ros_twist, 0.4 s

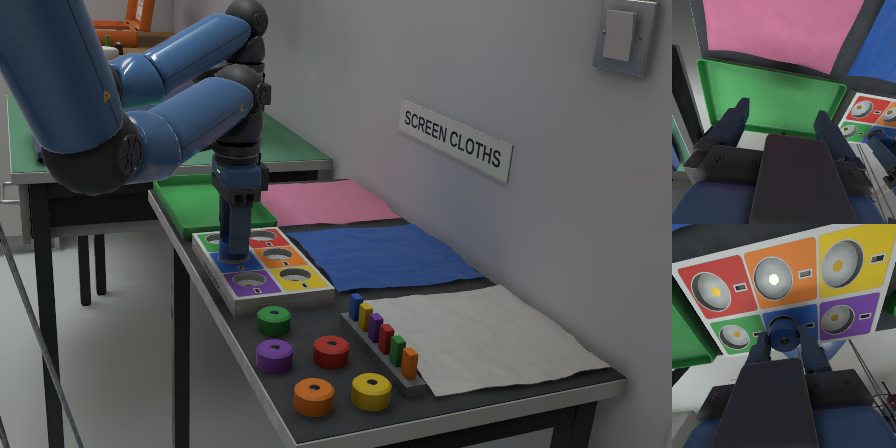R 406 137 58, 0 0 -100, 1 -100 0, 43. L 492 407 130, 0 0 -100, 0 -100 0, 94. Base. Camera 127 -882 472, 38 86 -34, 92 -38 7

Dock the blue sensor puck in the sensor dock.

right_twist: {linear: {x: 0.000, y: 0.001, z: -0.035}, angular: {x: 0.00, y: 0.00, z: 0.00}}
right_gripper: {position: 0.037}
left_twist: {linear: {x: 0.000, y: 0.000, z: 0.000}, angular: {x: 0.00, y: 0.00, z: 0.00}}
left_gripper: {position: 0.094}
cmd_vel: {linear: {x: 0.000, y: 0.000}, angular: {z: 0.000}}
